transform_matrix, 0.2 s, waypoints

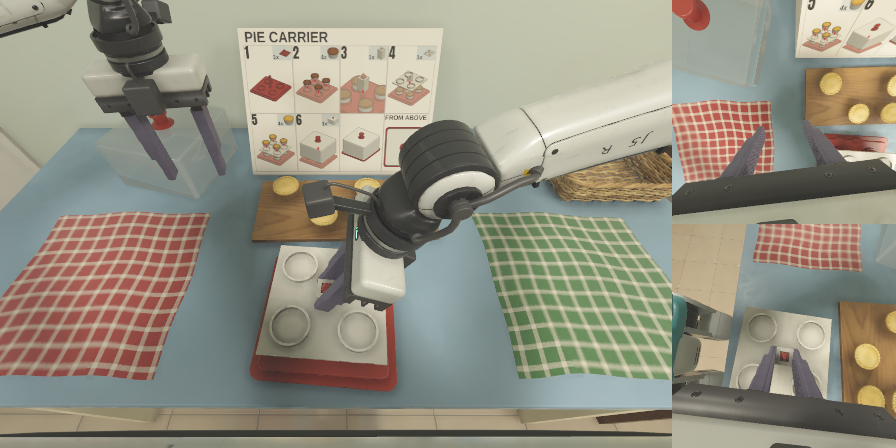R 324 14 905, 2 39 -92, 100 -7 -1, 27. L 512 234 979, 1 0 -100, 14 -99 1, 70. Base. Head 0 52. Camera 145 0 1296, 62 0 -79, 0 -100 0
right matrix: 0.071 0.997 0.024 0.324 0.918 -0.074 0.390 0.014 0.391 -0.006 -0.920 0.905; gripper: 0.027
left matrix: 0.990 0.138 0.005 0.512 0.138 -0.990 -0.005 0.234 0.004 0.005 -1.000 0.979; gripper: 0.070
base: 0.000 0.000 0.000
head: -0.001 0.908

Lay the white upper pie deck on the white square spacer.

right matrix: 0.070 0.997 0.024 0.324 0.918 -0.074 0.390 0.013 0.391 -0.005 -0.920 0.900; gripper: 0.020
left matrix: 0.992 0.126 0.002 0.512 0.126 -0.992 0.002 0.233 0.003 -0.002 -1.000 0.979
head: -0.003 0.908
